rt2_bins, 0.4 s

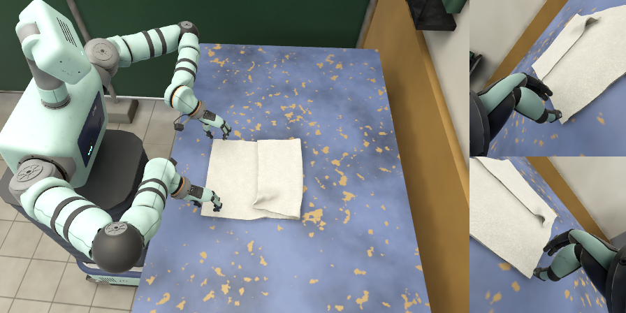R 458 -133 51, 6 -1 -100, 99 -8 6, 37, tips 12 15 104, 18 63 105, 3 65 105. L 461 127 52, 5 0 -100, -100 1 -5, 32, tips 13 -17 105, 18 -62 105, 3 -61 105. Base. Camera 612 -588 979, -8 56 -82, 100 8 -4

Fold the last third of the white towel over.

0 112 130 117 129 133 129 155 128 130 128 128 127 128 128 127 128 114 127 117 128 128 128 151 128 128 128 128 128 128 128 128 128 128 128 128
